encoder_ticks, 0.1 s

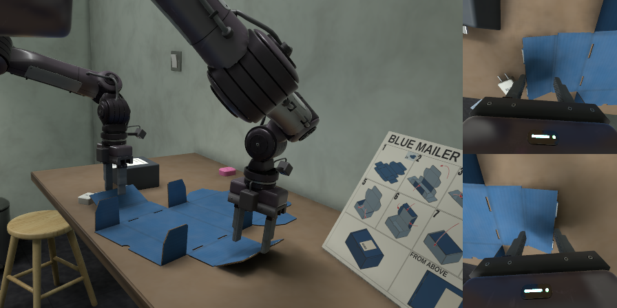R joints 29 33 -46 71 -73 -39 96, 442 -216 50, -6 7 -100, 10 -99 -8, 59. L joints 28 37 -45 71 -73 -36 93, 441 254 51, -5 -7 -100, -9 -99 7, 58. Torso joints 936. Base. Camera -223 -714 427, 74 63 -23, 65 -76 4
2380,2428,1522,2856,1215,1608,3141,59,2368,2471,1541,2857,1221,1633,3109,58,936,0,0,2048

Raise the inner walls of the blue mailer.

2384,2415,1528,2880,1188,1608,3172,56,2372,2461,1548,2884,1192,1634,3142,56,935,0,0,2048
